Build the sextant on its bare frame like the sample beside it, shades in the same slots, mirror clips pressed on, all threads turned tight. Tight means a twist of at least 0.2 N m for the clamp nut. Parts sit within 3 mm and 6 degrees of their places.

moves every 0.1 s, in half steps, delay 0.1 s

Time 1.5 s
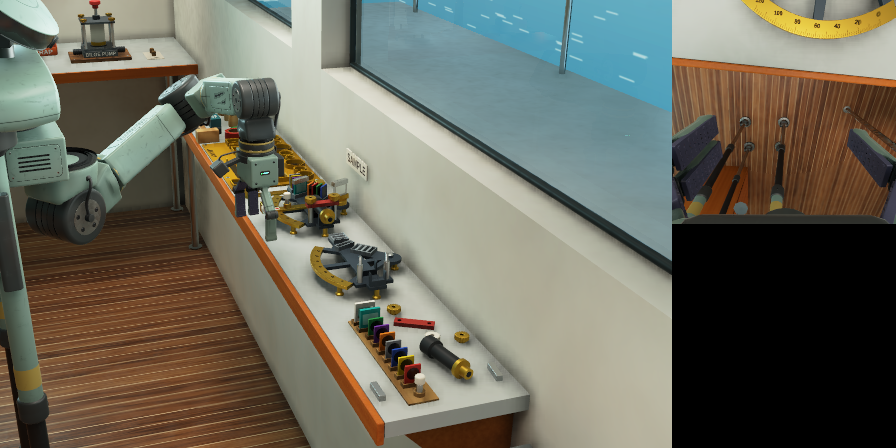C522 R462663648500600500541500409120e419625725

hold
B501498500
B503491500
B506483500
B509475500
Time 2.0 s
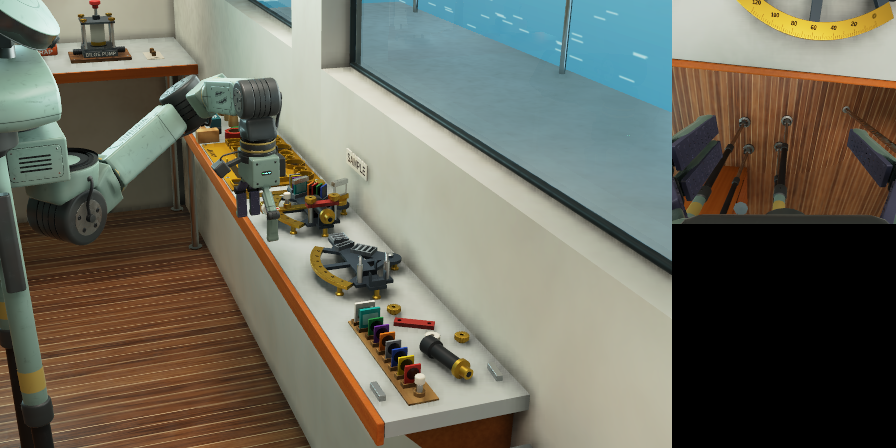C522 R463663647500600500541500409120e420625724

B512468500
B514463501
B514461501
B514462500
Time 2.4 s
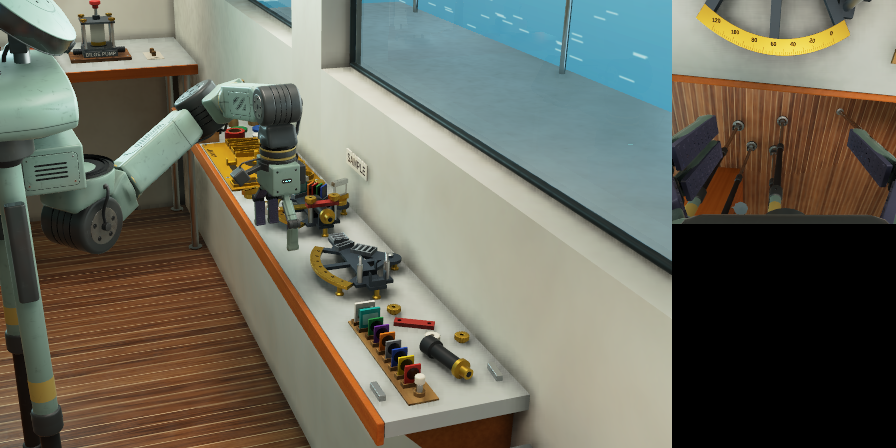C522 R474663636500600500542500409120e429625714

B513465500
B511469500
B509476500
B506483500
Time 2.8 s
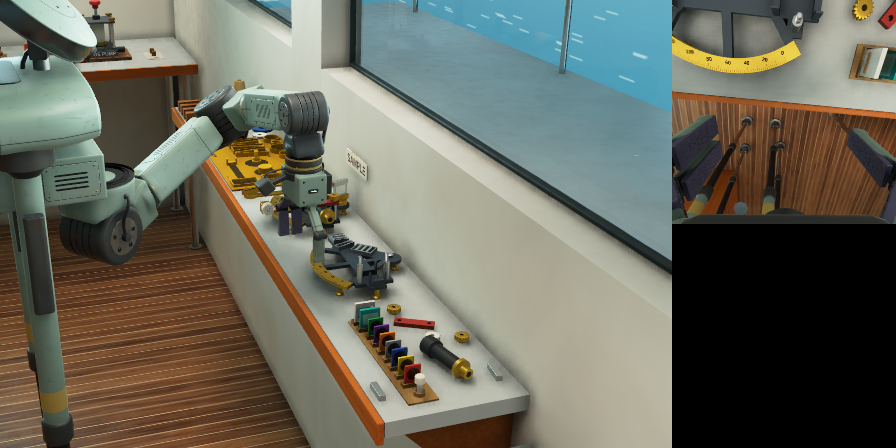C522 R484664625500600500542500409120e441625703

B503491501
hold
hold
hold
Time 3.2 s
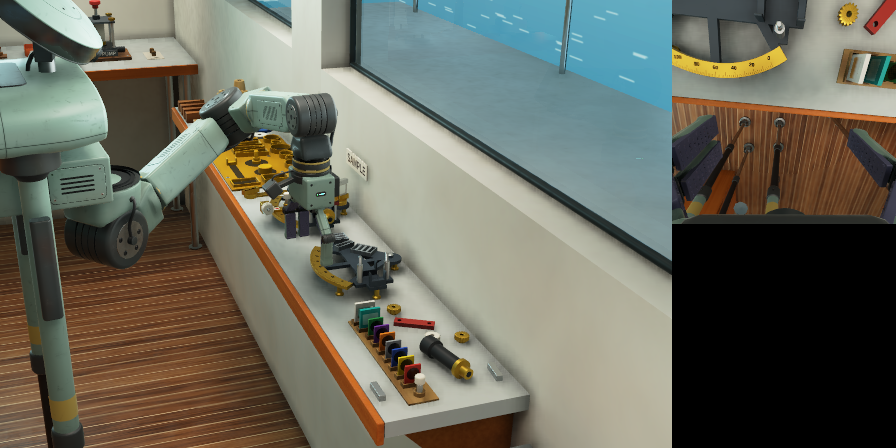C522 R487663623500600500542500409120e444625699

hold
hold
hold
R499500509500490500500
R498500520500476500460
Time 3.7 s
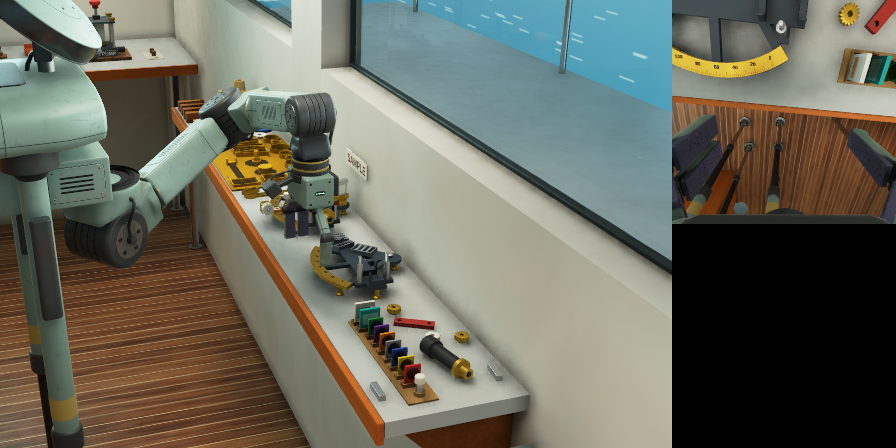C522 R487663623500600500542500409120e444625700

R497498539500454500460
R496496555500432500460
R495496570500414500460
R494496579500404500460
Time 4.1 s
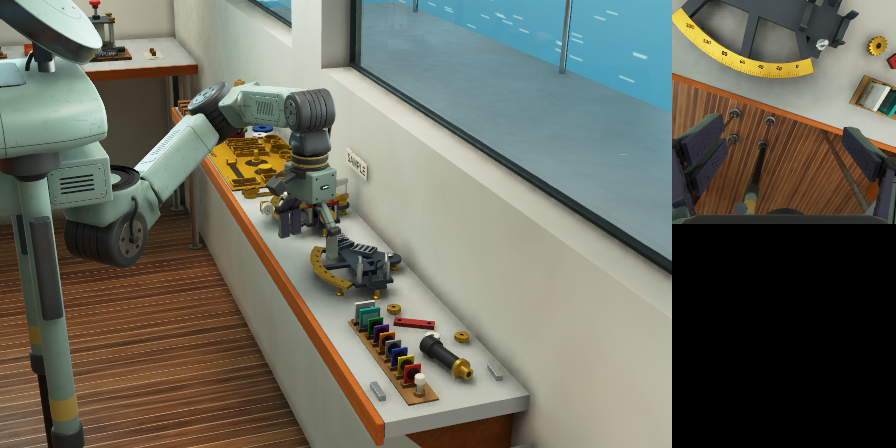C522 R486663631500600500568500426108e436623703

R495496581500402500460e428486523
R495498584500398500460e435498523
R494498583500398500460e435492516
R495498581502400501460e445504516
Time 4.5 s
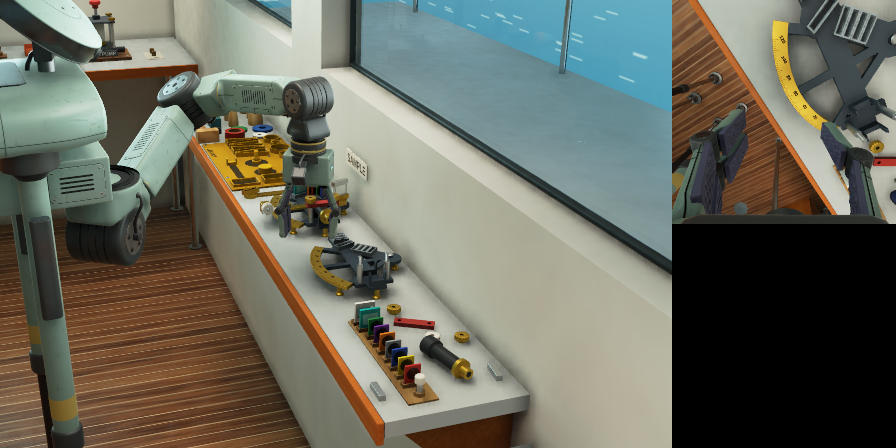C522 R485662648500600500600500490072e420620709

R495496581502400501467e448502512
R494496583502400501500e442490506
R494496583503398499500e451498507
R495496581503400499500e457502506
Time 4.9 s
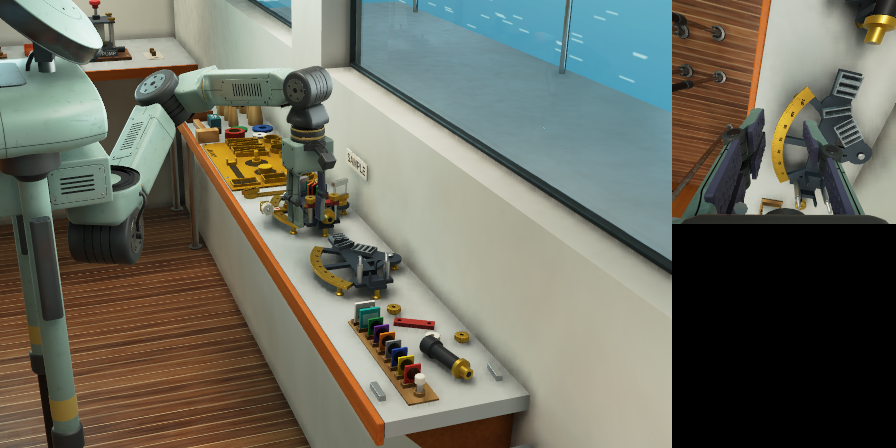C522 R484662666500600500580501560035e408619711

R496498583500400500500
R494496583500400500500e462498503
R492496582501398498500e467502502
R496498580503400499500e471496499
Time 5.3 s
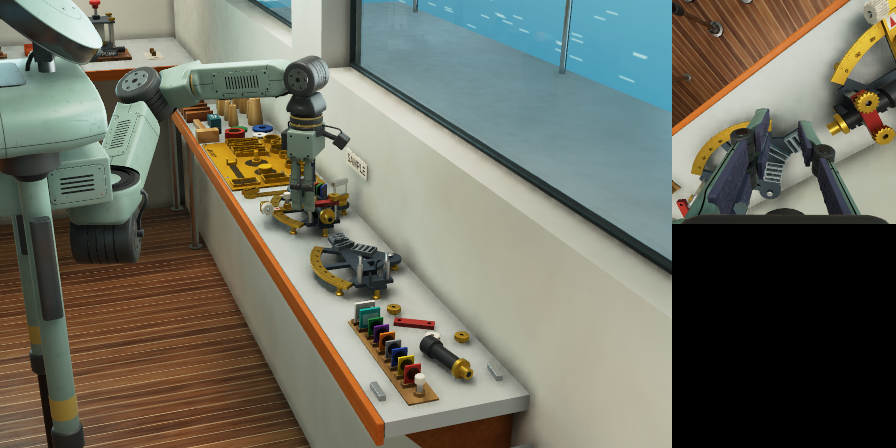C522 R482661683500600500519500598030e399619712

R495498581502398501500e477502501
R495496581500400500500e481500499
R494498583500400500500e481494496
R494496583503398499500e489502502
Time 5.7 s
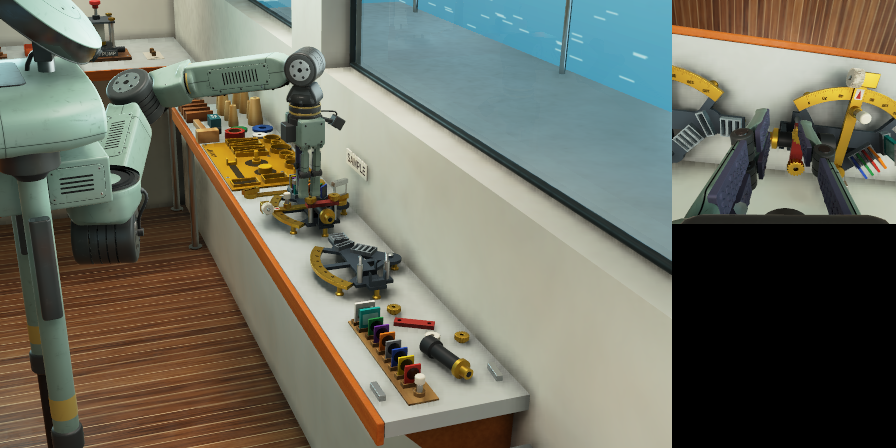C522 R481661700500600499448500586030e394620712

R494498579503402499500e494502501
R495498581502400501500e496490495
R494496583502400501500e501496498
R495496581501400498500e505506503
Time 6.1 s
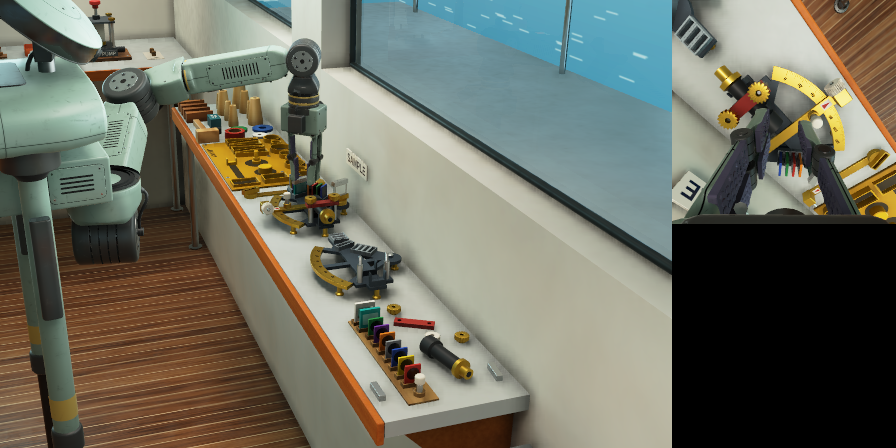C522 R480660718499600500404500528030e392619712

R495498584501398498500e509502501
R495498584502398501500
R496496580502400501500
R495496581503398499500
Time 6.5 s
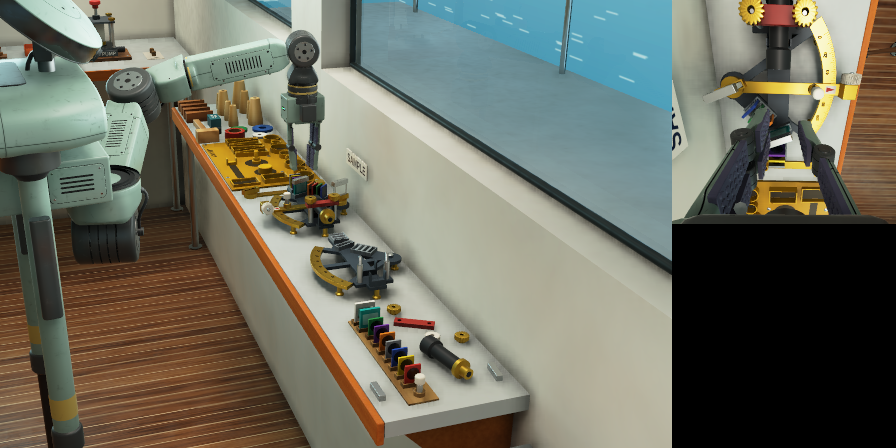C522 R479659735499600499410499457030e394619712

R495498581503400499500
R495498581503400499500
R496498580501400498500
R495500577501404498500
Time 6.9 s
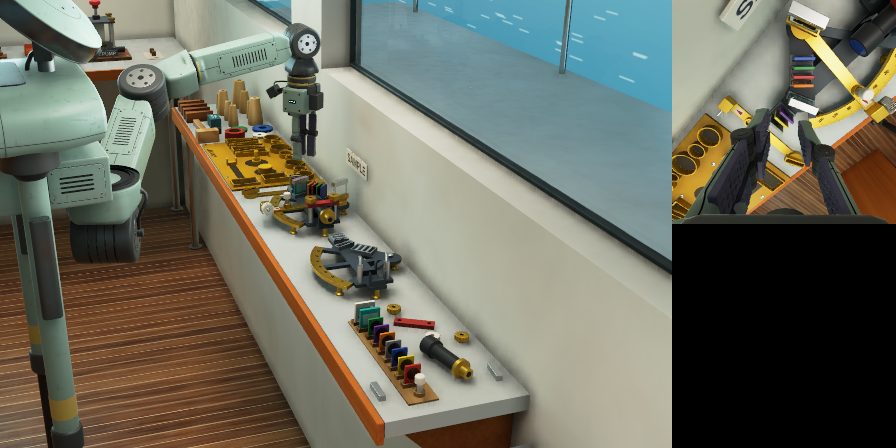C522 R477659753499600500464500407030e400617711

R495508567502418501500
R498520552502436501500
R500540532502460501500
R500558517503480499500
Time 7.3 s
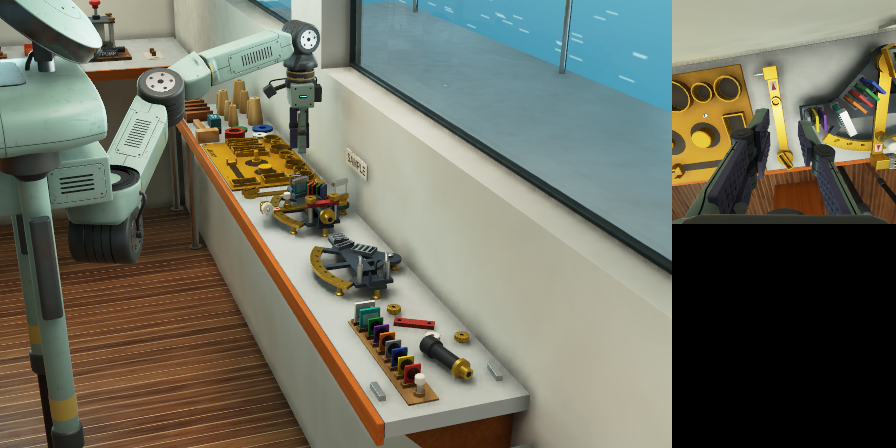C522 R476660767500600499523500403030e409620711

R501568506
R500564500
R498550499500500500500
R500532500
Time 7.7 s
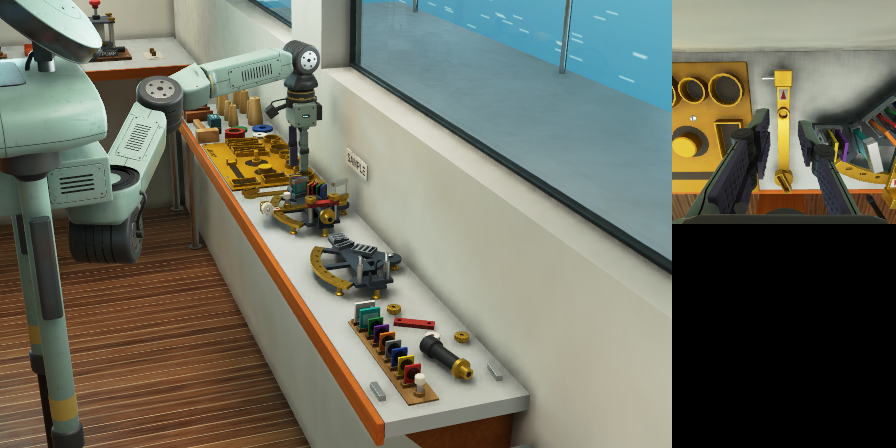C522 R476673769500600500531500405030e406624714

R500514500
hold
hold
R498508499
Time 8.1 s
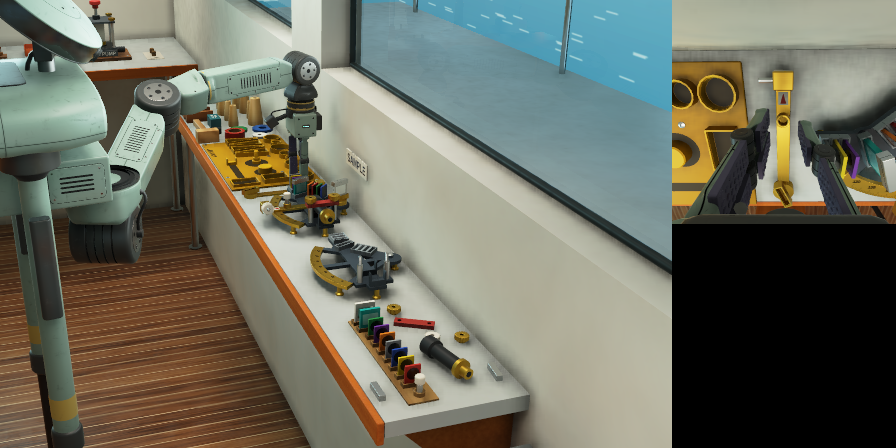C522 R476677769500600500532500405030e405626715

R496518499
R497526501
R500528500
R500526500
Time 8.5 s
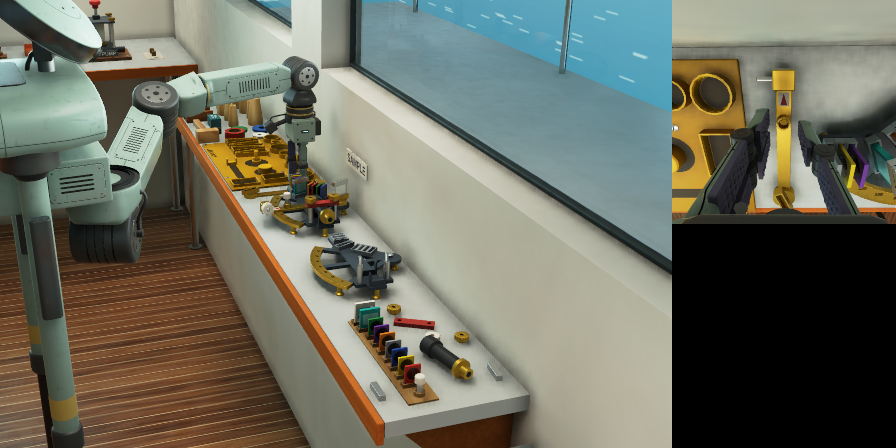C522 R476681769500600500531500405030e404627715

R500520500
R500512500
hold
hold
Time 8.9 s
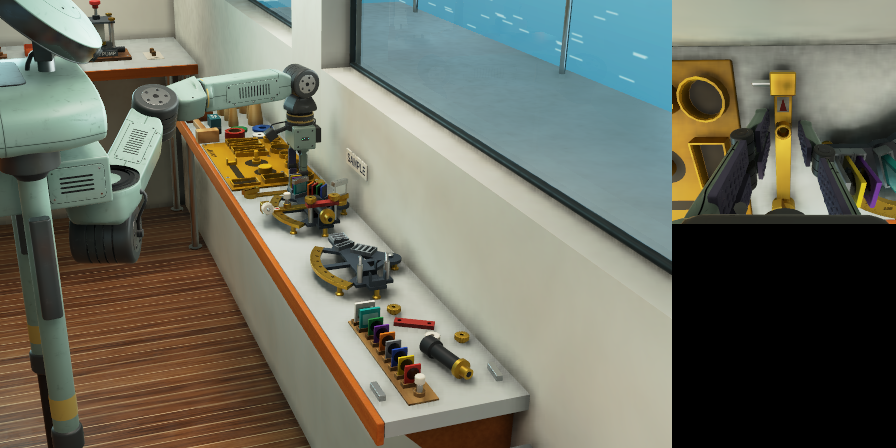C522 R476685769500600500531500405030e403628716

R499500502500500500480
hold
R500500500
hold
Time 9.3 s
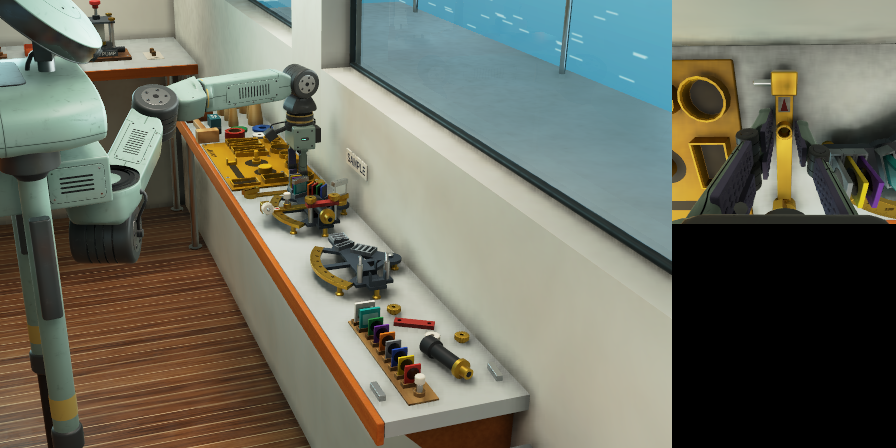C522 R476685769500600500532500405019e403629716

hold
hold
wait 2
R500486500
R500470500
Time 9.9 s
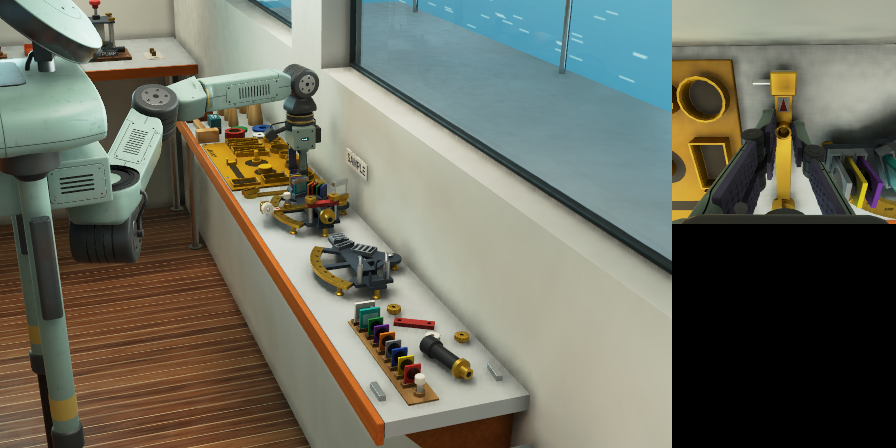C522 R476685769500600500532500405016e403629716

R501440498
R502420494500502500500
R509412480500510500500
R520420460499520502500
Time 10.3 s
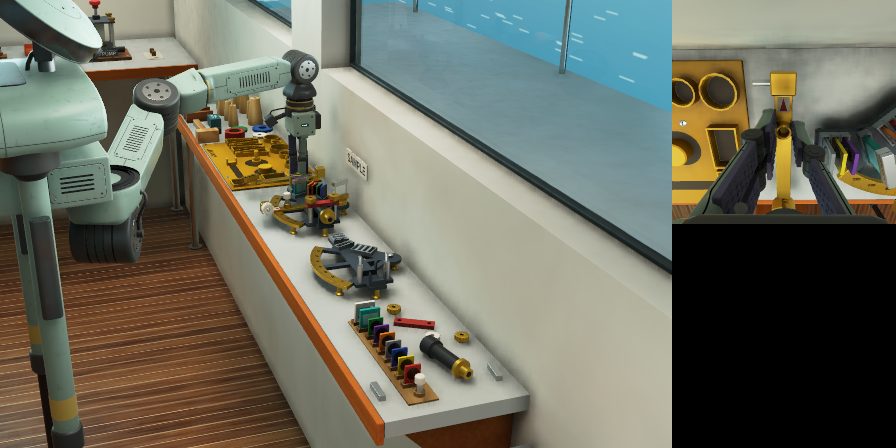C522 R476675769500600500531500405016e405624714

R532444432499534502500
R540468406500546500500
R542488390500556500500e483486493
R539496388499558502500
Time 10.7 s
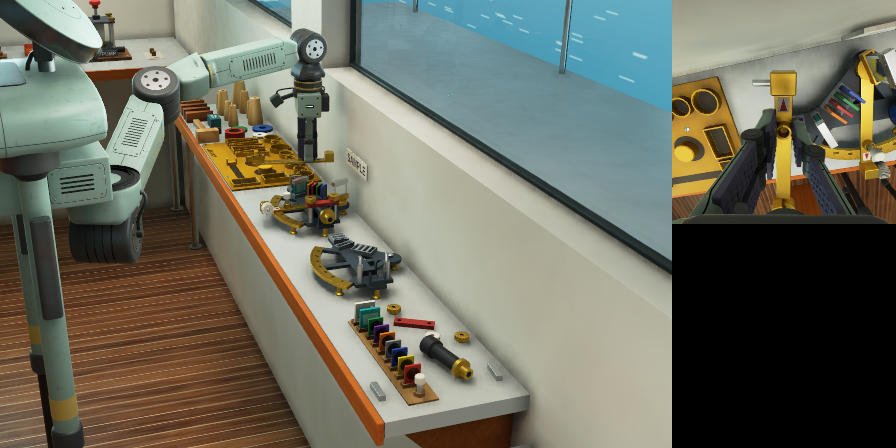C522 R482662756500600501508501400016e405617711

R535502386497558501500e494510505
R530500382497560501500e498516510
R524500385497560501500e500512507
R520498387499560502500e506504502
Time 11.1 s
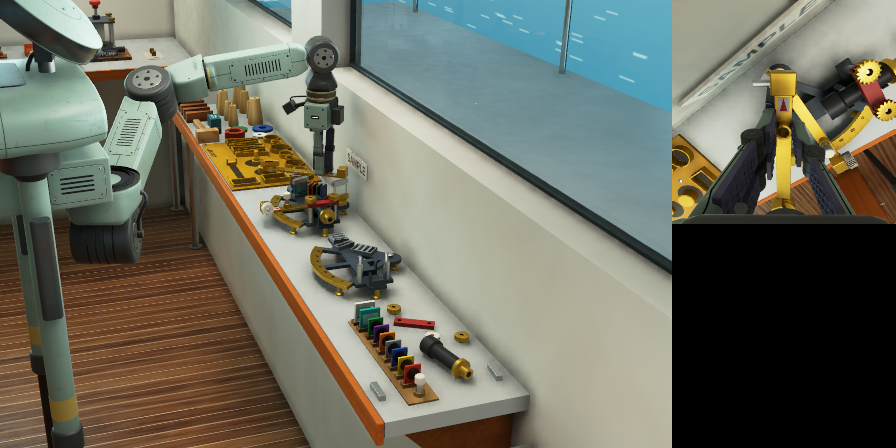C522 R490662731500600501466501406016e403618711

R516500392499560502500e506502499
R512500394497560501500
R507500398497560501500
R503500400500560500500
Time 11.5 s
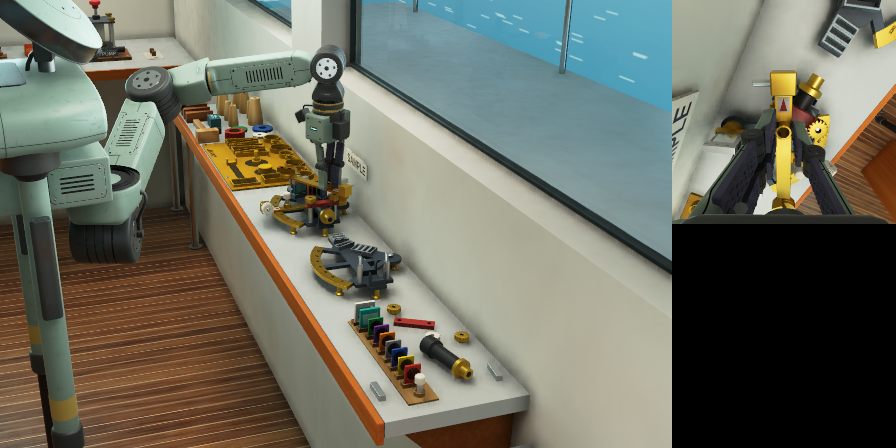C522 R493662708500600500429500430016e404618711

R500498405500560500500
R500498412499558502500
R496500417499560502500
R495500423499558502500
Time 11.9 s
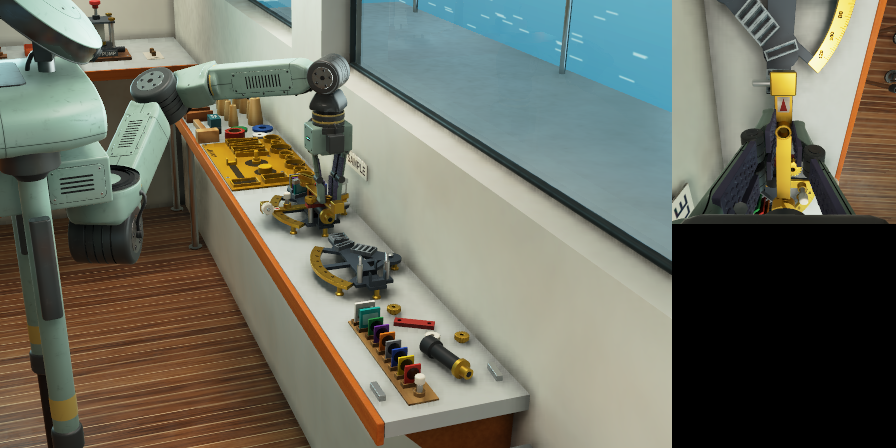C522 R493662688500600501406500467016e408619711

R492498427498560499500e527518504
R493498432498560499500
R495500441500558500500
R494498445499558502500
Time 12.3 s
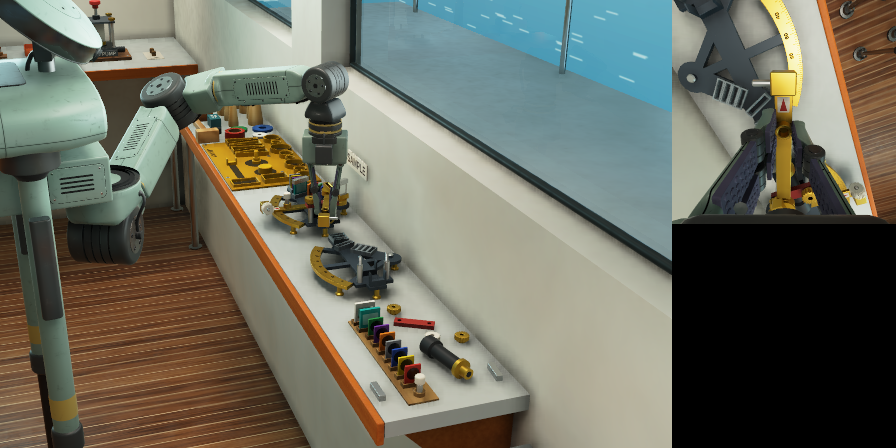C522 R492662673500600500401500510016e413622712

R496498449499560502500
R500498454500560500500e526502494
R501500460500558500500
R503500463500558500500
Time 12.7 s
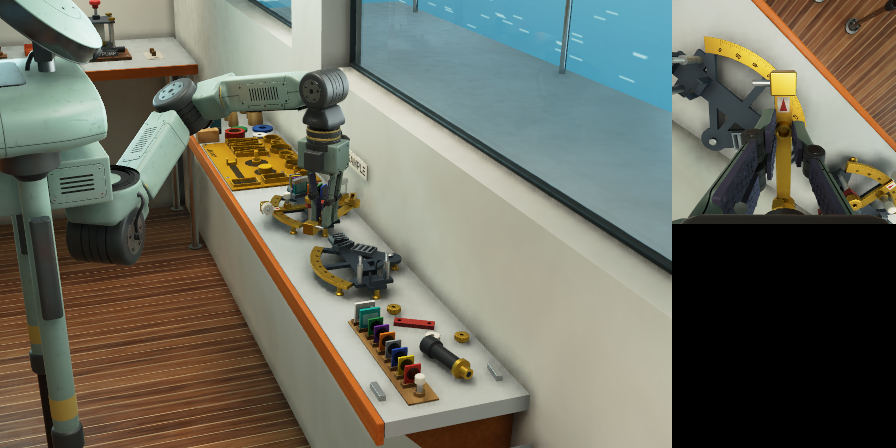C522 R491662662500600500415500552016e419624711

R507508469500558500500
R512516472500558500500
R514528476500554500500
R515538481501546498500
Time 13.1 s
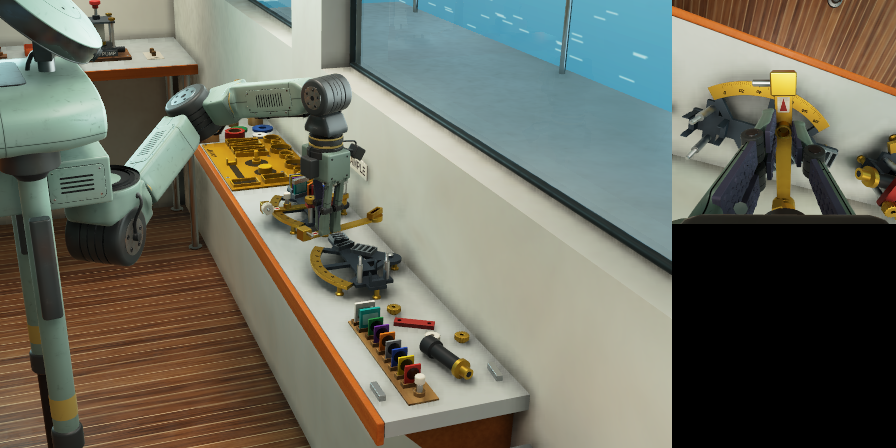C522 R493664655499600500444500583016e426627710

R511544488501532498500e510518502
R507540493500518500500e503510502
R502528497498508499500
R501516498
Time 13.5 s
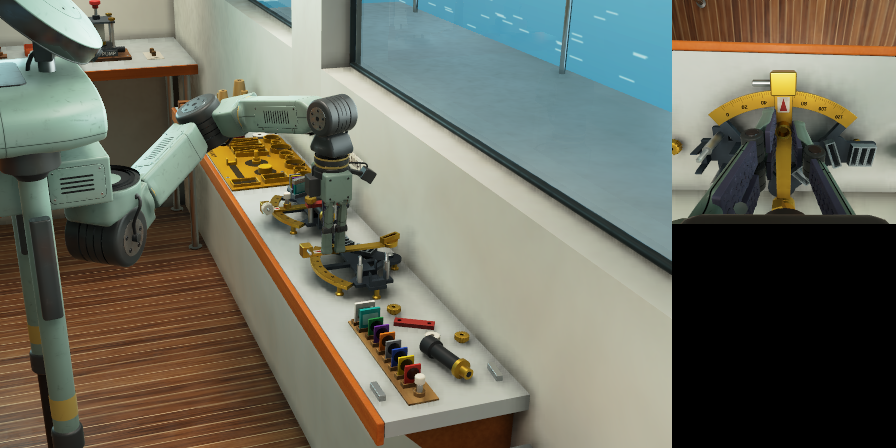C522 R495673652499600501466499594016e430632710

R500508500
hold
hold
hold
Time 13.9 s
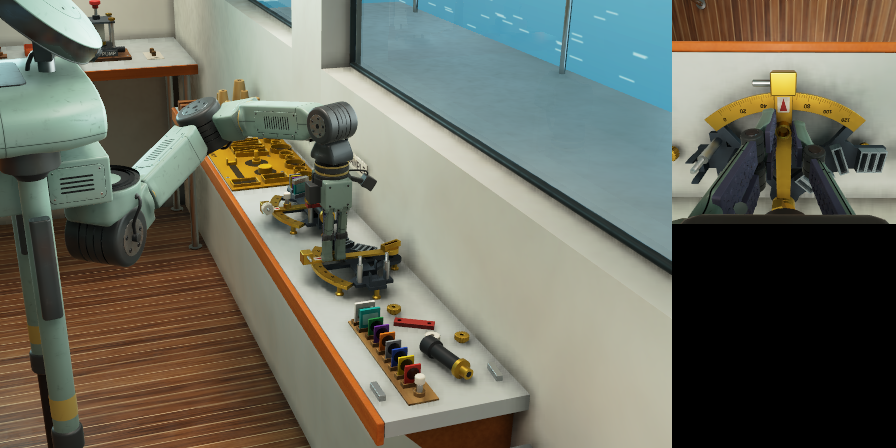C522 R495675652500600500467500594016e430633711

R499500502
R499504502501500498500
R499508502
R499510502
R500510500
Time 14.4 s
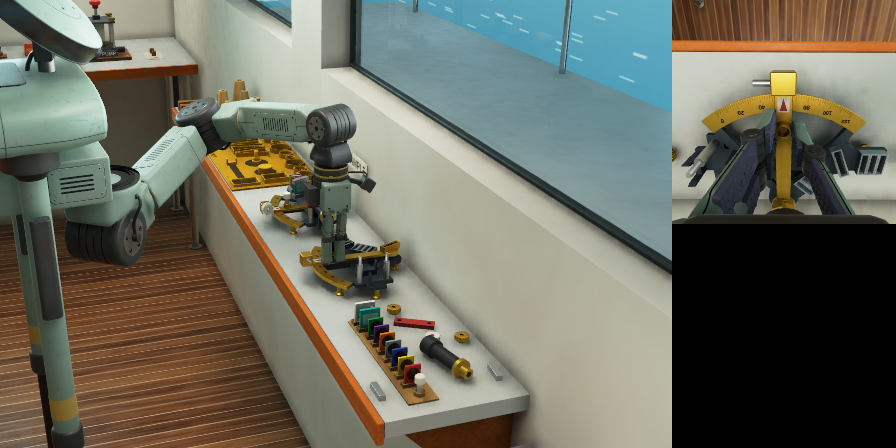C522 R495676652500600500467500594016e429634711

R500512500
R500508500
R500504500
hold
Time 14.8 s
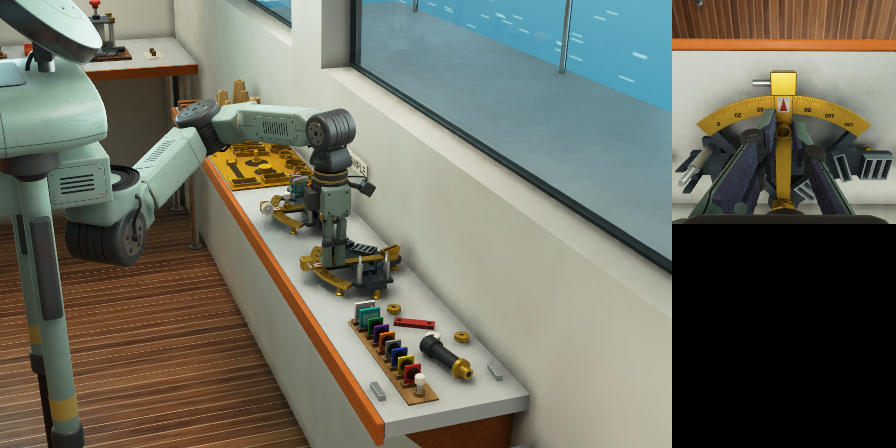C522 R495678652501600500467500594016e429635711

hold
R500500500
R498500499500500500510
hold
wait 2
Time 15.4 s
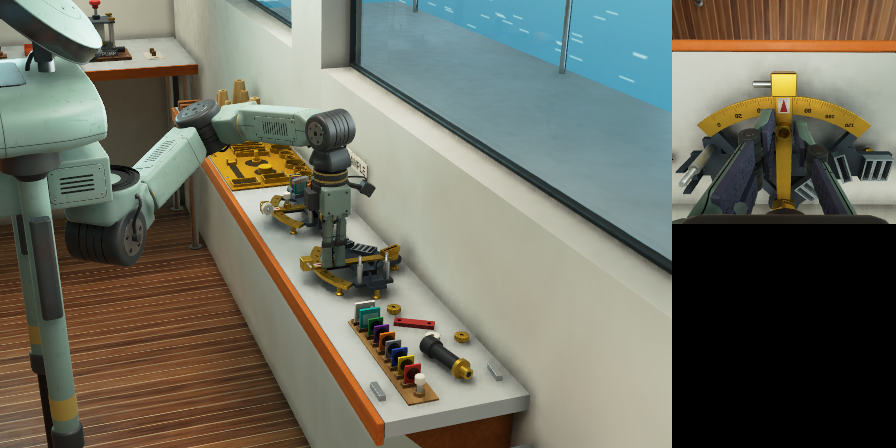C522 R495678652501600500467500594023e429635711

R502496501
R502486501
R501470498
R499448497
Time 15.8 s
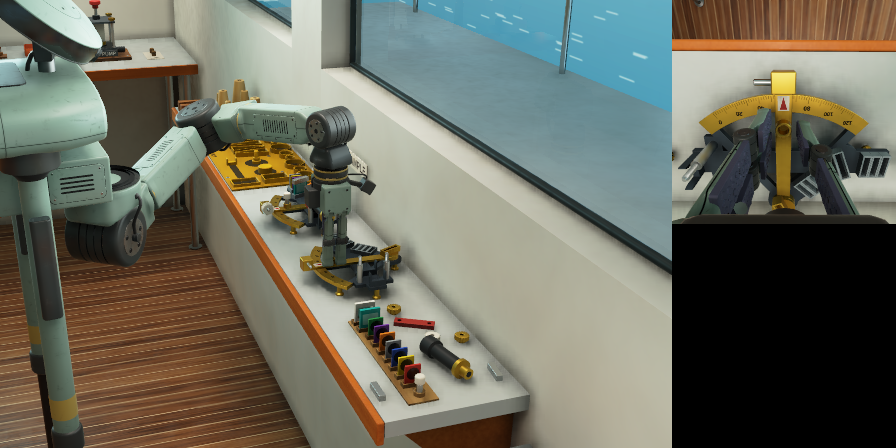C522 R495676652501600500467500594026e429634711

R503434495502502501517
R511442481502510501500
R522464462499522502500
R538484434499538504500
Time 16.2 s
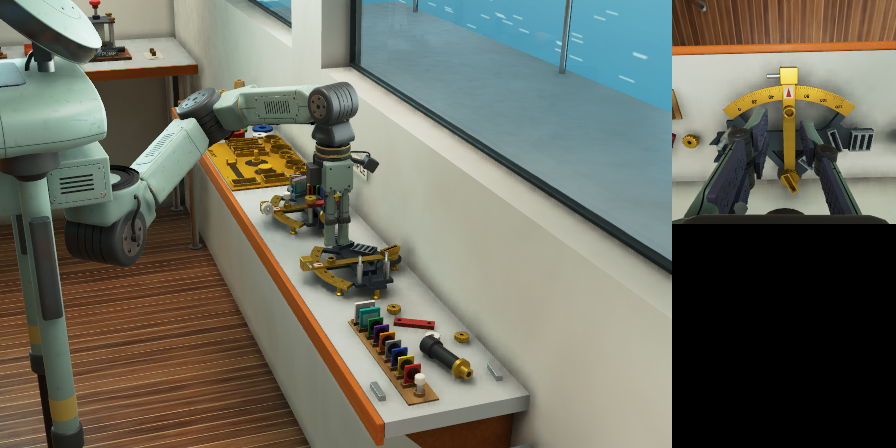C522 R497665649500600501472500596037e431628708

R551496412499548504500
R561504394501558506500
R567508386501562506500e610510411
R568516384501564506500e607520401
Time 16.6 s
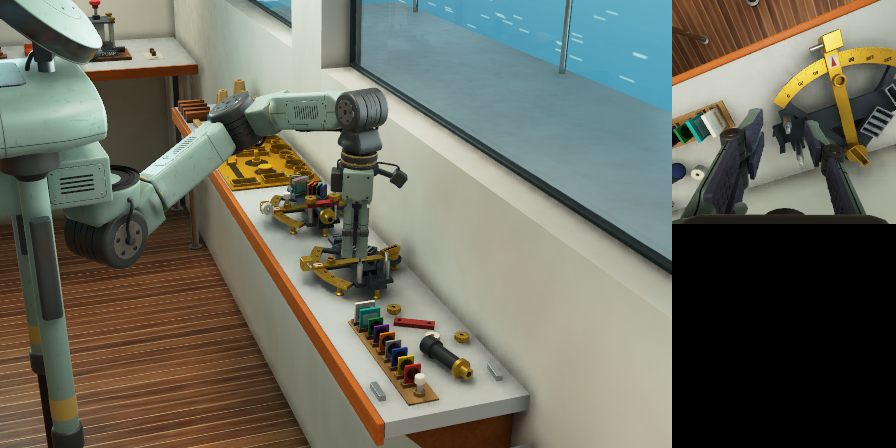C522 R508664630496600501509499600043e449627696

R566522387499562504500
R567524386499564504500
R568526384502564504500e567496379
R567528386503564502500e556490371
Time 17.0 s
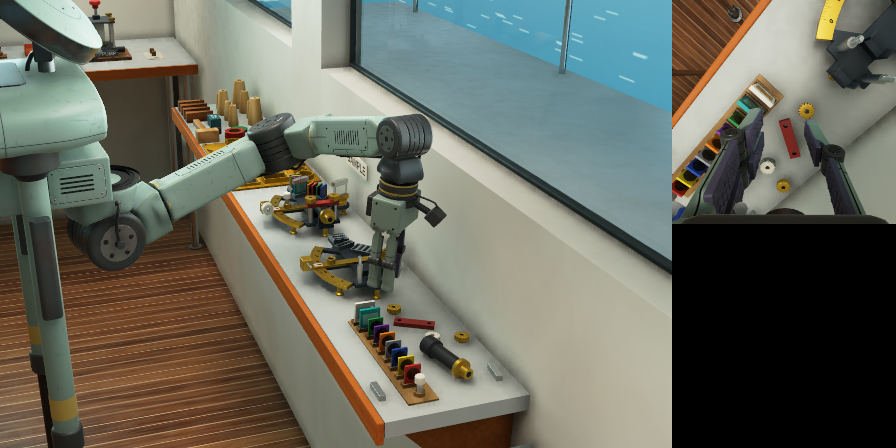C522 R522668606492600504552501585043e469631674

R563526395504558501500
R555526409502552501500
R542524432502538501500
R528516459501524498500
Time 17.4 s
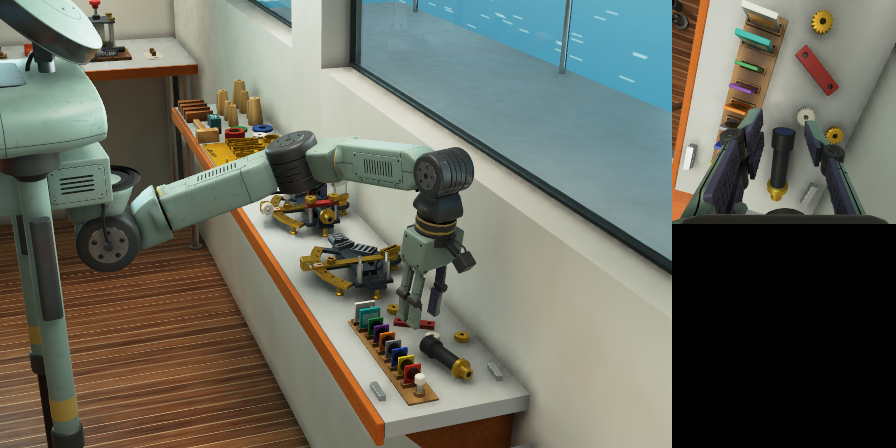C522 R534673585492599510581501558043e479631647

R514510480499512497500
R506506495499504497500
hold
hold
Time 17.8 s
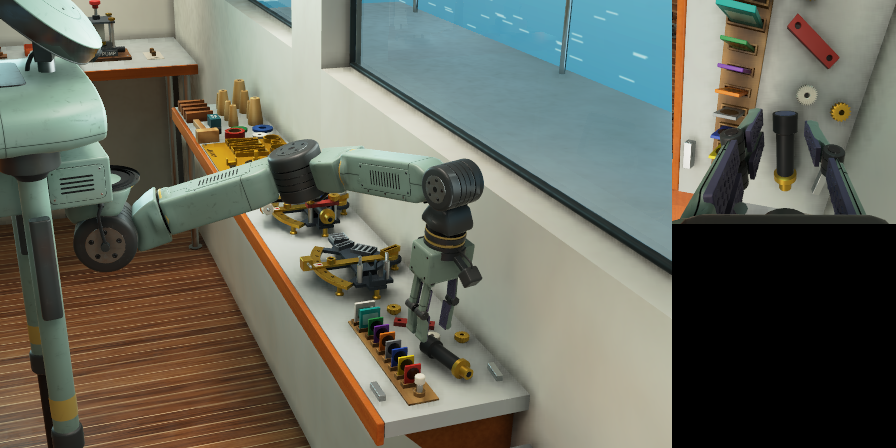C522 R537675581493599511586500551043e481633640

hold
hold
hold
R499510504
R500520507
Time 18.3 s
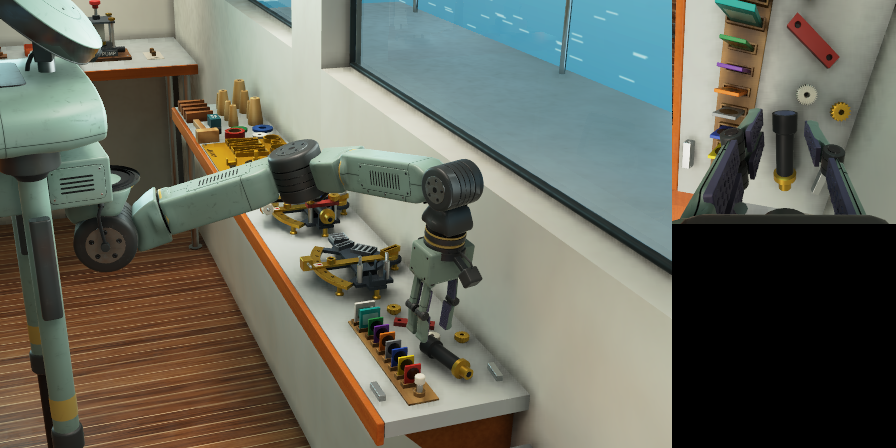C522 R537675581494599511586500552043e481633640

R500530507
R498532503
R496528502
R498522503
